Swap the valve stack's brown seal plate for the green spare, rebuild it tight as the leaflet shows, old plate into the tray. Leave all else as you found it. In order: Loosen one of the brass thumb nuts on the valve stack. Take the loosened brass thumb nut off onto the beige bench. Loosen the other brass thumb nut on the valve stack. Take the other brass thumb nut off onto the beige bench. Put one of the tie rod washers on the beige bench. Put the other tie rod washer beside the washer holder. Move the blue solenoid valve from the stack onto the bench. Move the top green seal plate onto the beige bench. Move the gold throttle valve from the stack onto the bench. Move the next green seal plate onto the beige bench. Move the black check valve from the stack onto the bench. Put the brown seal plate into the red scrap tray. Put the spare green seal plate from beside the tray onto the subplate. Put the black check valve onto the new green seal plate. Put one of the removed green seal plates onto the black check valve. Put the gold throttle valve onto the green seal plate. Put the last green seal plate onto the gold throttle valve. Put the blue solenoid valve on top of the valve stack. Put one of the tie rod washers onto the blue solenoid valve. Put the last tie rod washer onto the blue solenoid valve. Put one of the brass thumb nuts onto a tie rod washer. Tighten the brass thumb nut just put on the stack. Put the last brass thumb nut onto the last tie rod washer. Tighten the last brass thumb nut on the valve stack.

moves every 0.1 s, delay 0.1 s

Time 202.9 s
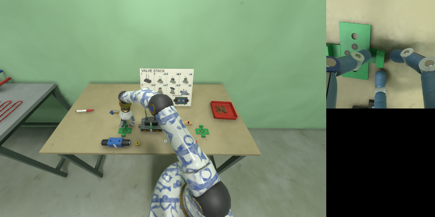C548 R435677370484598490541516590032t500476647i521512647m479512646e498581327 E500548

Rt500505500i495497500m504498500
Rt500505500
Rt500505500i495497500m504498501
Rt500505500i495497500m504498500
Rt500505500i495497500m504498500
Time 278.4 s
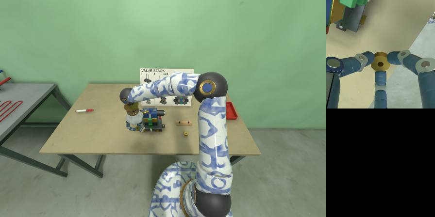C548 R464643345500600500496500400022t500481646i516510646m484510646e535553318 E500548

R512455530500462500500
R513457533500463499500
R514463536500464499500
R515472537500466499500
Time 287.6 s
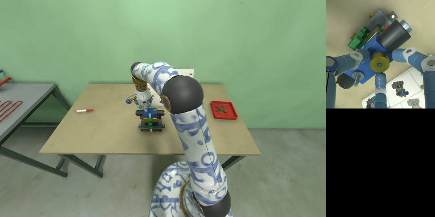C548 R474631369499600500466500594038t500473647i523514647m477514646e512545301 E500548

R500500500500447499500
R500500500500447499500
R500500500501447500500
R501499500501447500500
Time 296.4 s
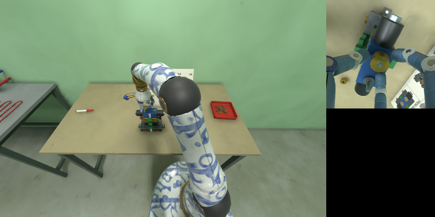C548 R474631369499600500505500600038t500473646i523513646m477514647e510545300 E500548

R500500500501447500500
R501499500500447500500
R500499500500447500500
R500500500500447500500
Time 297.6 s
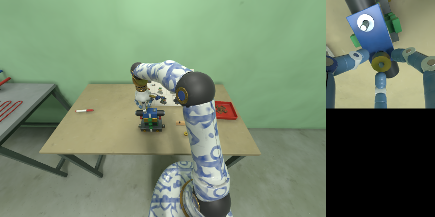C548 R473631370500600500429500430038t500473646i523513646m477514647e520546307 E500548

R500500500500447500500
R500500499500447500500
R500500500501447500500
R500500500501447500500
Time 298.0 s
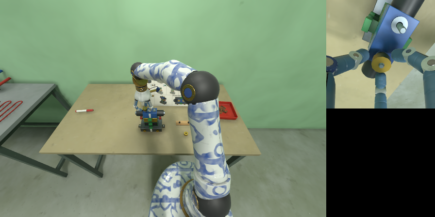C548 R473631369500600500500500400038t500473646i523513646m477514647e524547310 E500548

R500500500500452500500
R500500500500463500500
R500501499500470500500e518510515
R501502498500472500500m501499500e535525531
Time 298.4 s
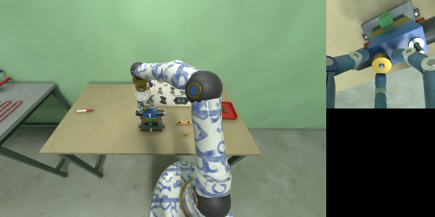C548 R473631369500600500561500421038t500473646i523513646m477514647e528548313 E500548

R502499501500481501500t500504501i497498501m505497500e533526529
R501498502500492501500
R499499500500499500500t500505500i496498500m505497500
Rt500506500i495497500m505497500
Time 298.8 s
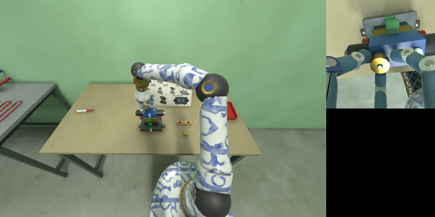C548 R473631370499600500578500437031t500476647i521512647m480511647e538556322 E500548

R501500500500501500500t500506500i495497500m505497500
Rt500506500i495498500m501500500
Rt500502499i498499499m504498498
Rt500508496i491495495m511494494
R500501500500501500500t500512494i486492492m517491491
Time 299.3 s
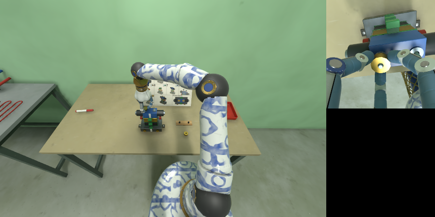C548 R473631370500600500577500436025t500481648i518510648m482510648e538556322 E500548

R500500500500516500500m516491492
R500500500500538500500t500511495
R500499500499551500500i486494493e493493493
R500499500499555500500t500512494i483493492m517489491
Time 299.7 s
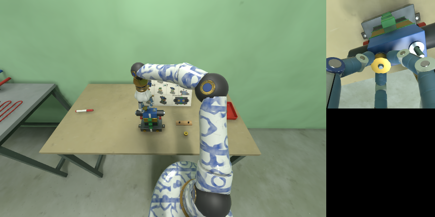C548 R473631369500600500557500418022t500482646i517508646m483510647e537555320 E500548

R500499500500555500500t500514493i481492490m518488489
R500499500500555500500t500514493i480491489m520487488
R500499500499554500500
R500499500499554500500
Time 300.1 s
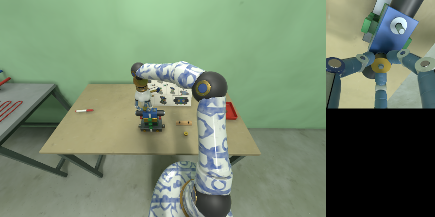C548 R474631370499600500479500402022t500482646i517509646m483510646e533551317 E500548

R499499500500555500500i480492489
R499499500500555500500
R499499500499554500500m519487489
R499499501499554500500
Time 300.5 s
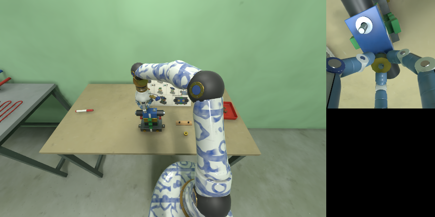C548 R474631369500600500414500449022t500482646i517508646m484510646e528548313 E500548

R499499501500555500500
R499499501500555500500
R500499501499554500500
R500499501499554500500i479493489m518487489
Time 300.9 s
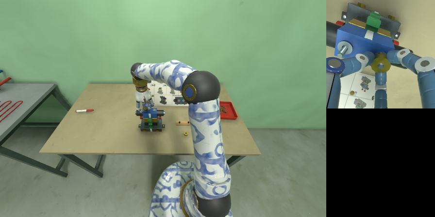C548 R474631369500600500404500528022t500482646i517508646m484510646e524547310 E500548

R500499501500555500500
R500499501500555500500
R500499501500555500500
R500499501500555500500
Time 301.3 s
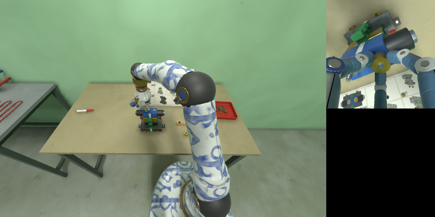C548 R474631369500600499455500589022t500482646i517508646m483509646e520546307 E500548

R501499501500554501500
R501499501500554501500
R501499501499555500500
R501499501499555500500t500515493i480494489e495500497
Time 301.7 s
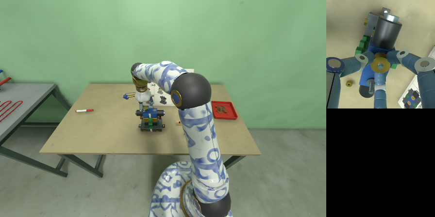C548 R474631369499600500534500594022t500481646i517508646m483509646e517545304 E500548

R501499501500554500500
R501498500500554500500
R501499500500555500500
R501499500500555500500
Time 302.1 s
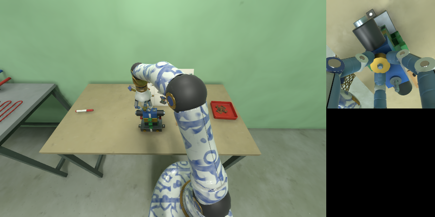C548 R474631369499600500592501540022t500481646i516508646m483509647e514545303 E500548

R501498500499547500500i481495490m518488489
R500498500499536500500t500513494i482496492m516489491
R500499500500530500500i482497492m515488491
R501499500501528500500t500514493i480496490m517486489
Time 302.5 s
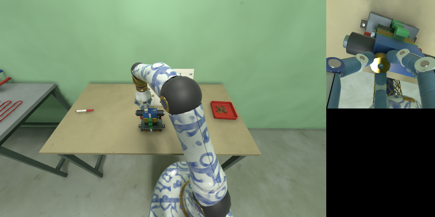C548 R474631369500600499596500472022t500482646i517508646m484510647e511545301 E500548

R501498500500528500500t500515493i478496489m518484489
R501498500500528500500
R500499500500528500500i477497489m517483489
R500499500500528500500t500514493
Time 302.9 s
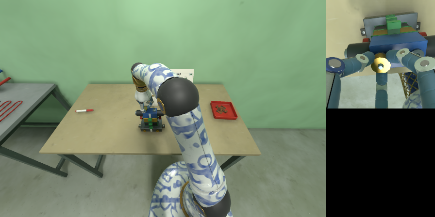C548 R474631369499600500576500436022t500482646i518507646m484512647e509545299 E500548

R501500500499528500500m516481488e486503494
R501501500499527500500e468508485
R500499500500520500500i478497489m514479488e465510483
R500498500501510500500
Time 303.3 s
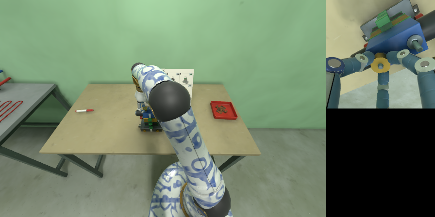C548 R474632369499600499545500411022t500482646i516509646m486513646e502547296 E500548

R500499501m512477489
hold
Ri478497490m511476489
Rt500508497i489497496m508489495
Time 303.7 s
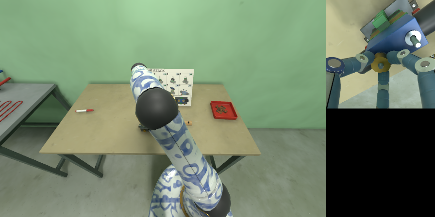C548 R474631369499600500537500407022t500482646i516509646m486513646e497548294 E500548

Rt500499500i500499500m501500500
Ri501500500m499500500
Rt500498500i501501500m498500500
Rt500498499i501502499m498499499
Rt500497499i502502499m497500499
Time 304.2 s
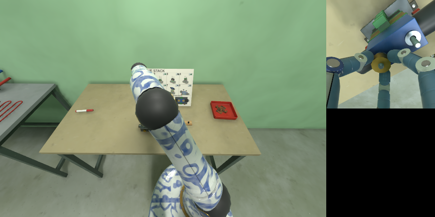C548 R474631370499600500537500407026t500480647i519509647m485516647e497548294 E500548

Rt500493500i506504500m491501500
Rm490501500
Rm492499500
Rt500498500m497498500
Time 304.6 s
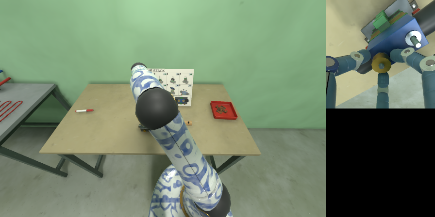C548 R474631370499600500537501407037t500474646i523513646m478517647e497548294 E500548

hold
Ri500501500
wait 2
R500491500
R501482499500498500500e500498496
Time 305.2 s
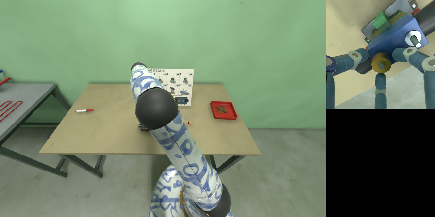C548 R474631370499600500537500407041t500472646i524514647m475515647e497548294 E500548

R505472498500488499500
R509468497500477499500
R522477495500463500500
R533490492500452500500
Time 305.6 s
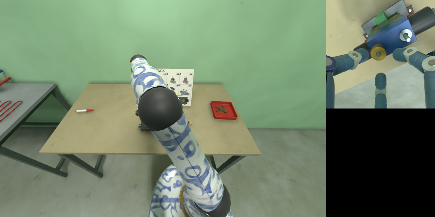C548 R476621369500600500552500415041t500472646i524514647m475515647e500545292 E500548

R538500490500448499500
R538505490500447499500
R537510490500447499500
R537513491501447499500
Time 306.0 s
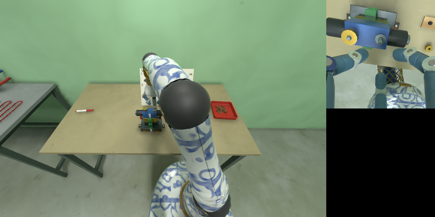C548 R491619365499600500596501473041t500472646i524514647m475515647e512538288 E500548

R535514491501447499500
R535516491500447499500
R534518491500447499500
R533520491500447499500
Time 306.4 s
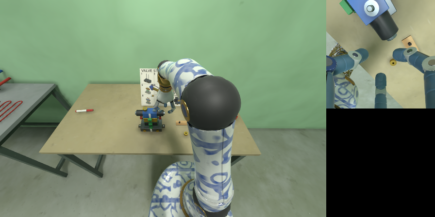C548 R506626361500600500587500550041t500472646i524514647m475515647e521535286 E500548

R532522491500447499500
R531523492500447499500
R530524493500447499500
R529526493500447499500
